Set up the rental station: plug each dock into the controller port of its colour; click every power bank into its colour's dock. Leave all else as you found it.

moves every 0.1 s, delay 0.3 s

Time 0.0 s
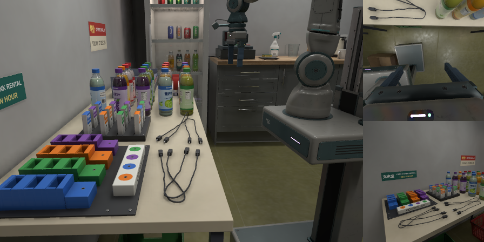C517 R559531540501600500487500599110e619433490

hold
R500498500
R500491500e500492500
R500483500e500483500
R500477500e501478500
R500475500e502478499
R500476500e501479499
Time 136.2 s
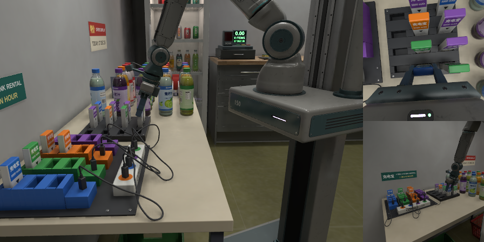C517 R462572507466594499498500600045e522438505

R482455485
R471467475
R462480467e487503487
R459487464e479509485
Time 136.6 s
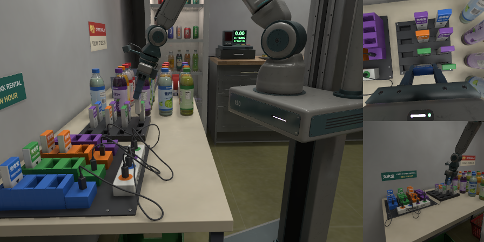C517 R459552504466594499498500600045e534429507

R458489463e476512483
R459490462e475513482
R460490461e475514481
R462491460e476515480
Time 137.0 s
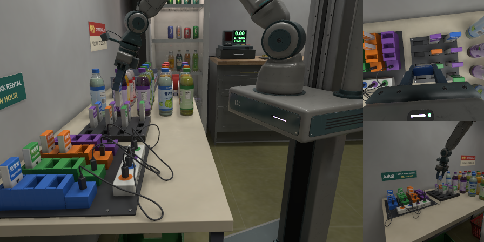C517 R441545490466594499498500600045e527432501

R468492456
R475493451
R485495447
R493497445
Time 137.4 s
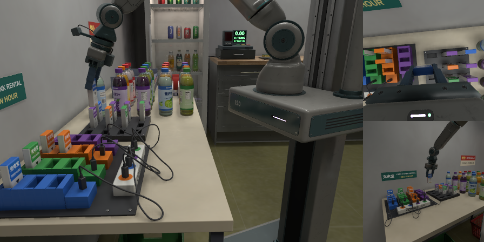C517 R425542472466594499498500600045e516439492

R498499444
R500499444
R502499443e493508470
R502500444
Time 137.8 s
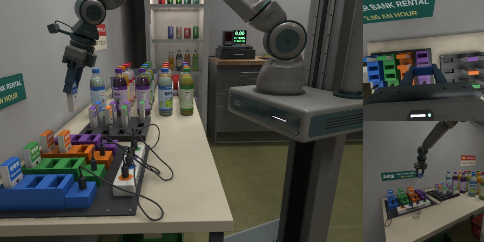C517 R420540448466594500498500600045e511442478

R501500444
R501499443
R502499443
R502500444
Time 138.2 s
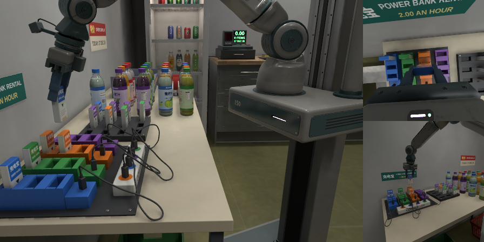C517 R420540424466594500498499600045e508446464

R502503445
R502508448
R501522461e493527474
R500536475e491528482
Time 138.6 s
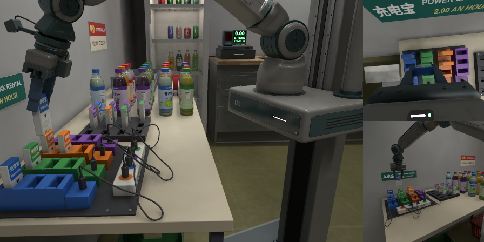C517 R421541399466594500498499600045e506454448

R500539489
R500531497
R501517500
hold
